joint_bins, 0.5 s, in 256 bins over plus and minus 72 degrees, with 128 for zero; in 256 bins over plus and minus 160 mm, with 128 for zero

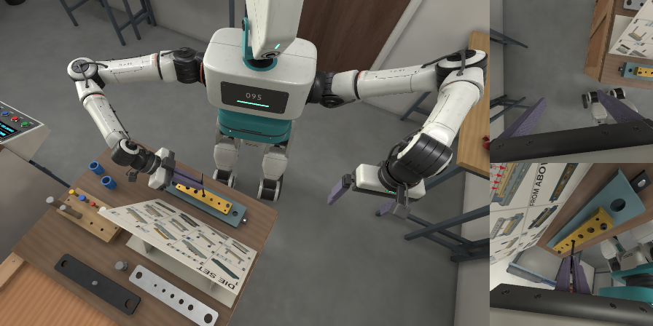R joints 94 71 -103 118 -51 54 102, 371 -137 122, -6 73 -68, -96 -24 -17, 6. L joints -21 131 37 99 -51 92 -150, 407 330 298, 0 0 -100, 0 -100 0, 128. Torso joints 284. Base. Camera 678 58 910, -47 -6 -88, -19 98 4

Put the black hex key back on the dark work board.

145 122 129 120 113 162 127 1 128 128 128 128 128 128 128 255 129 128 128 128
